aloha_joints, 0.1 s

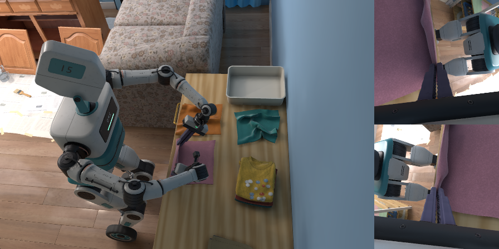R joints 89 22 -112 63 -42 89 -51, 420 -92 45, -60 32 -73, 77 0 -63, 4. L joints 79 23 -94 62 -56 97 -46, 420 91 45, -61 -31 -73, -77 1 64, 5. Torso joints 305. Base. Camera 756 -845 1493, -17 58 -79, 98 14 -11
[1.386, 0.398, -1.632, 1.074, -0.976, 1.696, -0.800, 0.04, 1.549, 0.379, -1.952, 1.095, -0.725, 1.560, -0.891, 0.03, 0.305, 0.000, 0.000, 0.000]

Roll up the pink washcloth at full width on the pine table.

[1.398, 0.370, -1.644, 1.041, -1.014, 1.690, -0.822, 0.04, 1.562, 0.346, -1.978, 1.055, -0.737, 1.553, -0.918, 0.04, 0.304, 0.000, 0.000, 0.000]
